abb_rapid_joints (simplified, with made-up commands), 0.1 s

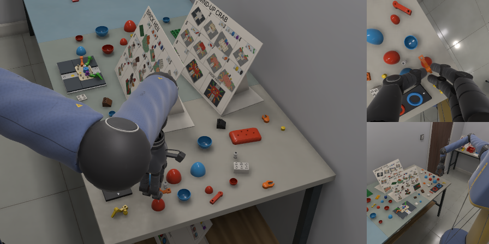R joints 94 82 -120 120 -68 -13 -81, 491 -554 888, 0 -1 -100, -89 -45 0, 3, tips 0 -13 176, 15 15 178, -15 10 177. Torso joints 820. Base. Camera -179 -1279 1999, 55 51 -66, 69 -73 1
MoveAbsJ [94.4,82.3,-119.6,120.3,-67.8,-12.7,-81.0], v10, fine, tool0;
g_MoveTo 2.6;
Set_thumb [0.0,-12.6,175.6];
Set_index [15.2,14.9,178.0];
Set_middle [-15.2,10.0,176.9];
Set_torso [819.7];
Set_base [0.0,0.0,0.0];

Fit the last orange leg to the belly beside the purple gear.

MoveAbsJ [94.3,76.9,-117.4,122.7,-70.5,-12.2,-80.9], v400, fine, tool0;
g_MoveTo 0.0;
Set_thumb [0.0,-10.1,174.6];
Set_index [15.2,11.5,176.8];
Set_middle [-15.2,10.7,177.0];
